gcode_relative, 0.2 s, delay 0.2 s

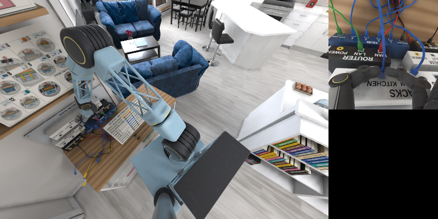R 767 323 1080, 38 18 -91, -31 95 6, 7, tips 0 -17 158, 30 126 155, 0 13 161, -30 104 173. Base. Camera -8 157 1899, 41 -35 -84, -65 -76 0

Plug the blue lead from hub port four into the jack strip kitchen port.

G91 G1 X-11.5 Y-4.8 Z6.9 A0.2 B-0.4 C-0.3 S10.0
M100 (thumb) 0.0 -1.1 -0.1
M100 (ring) 0.0 -1.4 0.5
